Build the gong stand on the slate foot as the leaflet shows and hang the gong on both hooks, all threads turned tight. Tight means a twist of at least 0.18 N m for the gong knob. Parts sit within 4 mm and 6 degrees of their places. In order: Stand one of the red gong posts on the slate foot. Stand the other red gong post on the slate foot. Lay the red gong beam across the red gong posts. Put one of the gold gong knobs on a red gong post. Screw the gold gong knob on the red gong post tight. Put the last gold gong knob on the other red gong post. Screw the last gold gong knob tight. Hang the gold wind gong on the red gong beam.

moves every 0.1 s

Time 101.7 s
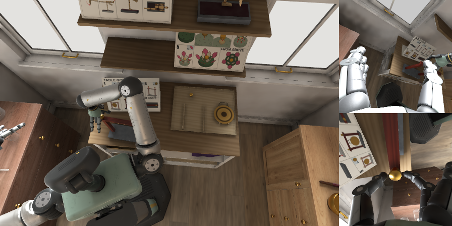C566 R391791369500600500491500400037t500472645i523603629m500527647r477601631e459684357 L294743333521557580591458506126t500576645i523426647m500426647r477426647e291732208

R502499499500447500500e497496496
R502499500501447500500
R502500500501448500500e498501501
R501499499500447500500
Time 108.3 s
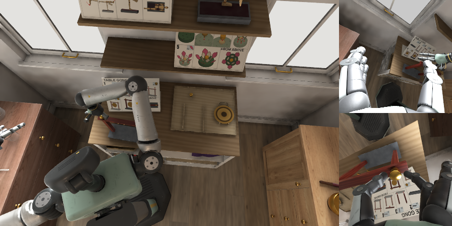C566 R391791369500600500405500531037t500472645i523599632m500527647r477598633e463696367 L294743334521557580591458506126t500576645i523426647m500426647r477426647e291732208

R502499499501447500500
R502499499500447500500
R501499499500447500500e496489492
R501499500500447500500r500502498
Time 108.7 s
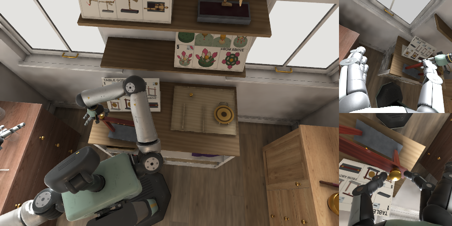C566 R391791369500600500412500453037t500472645i523602629m500527647r477601631e462691363 L294743334521557580591458506126t500576645i523426647m500426647r477426647e291732208

R501499499500447500500
R501499499501447500500e495489491
R502500500501447500500
R502499500500447500500e494489489
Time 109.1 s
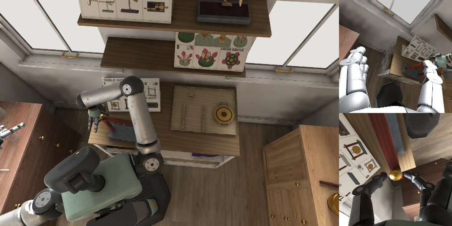C566 R391792369500600500471500404037t500472645i523602629m500527647r477601631e460686360 L294743334521557580591458506126t500576645i523426647m500426647r477426647e291732208

R502499499500446500500
R501499499500447500500
R501499499500447500500e496497497
R502500500500447500500
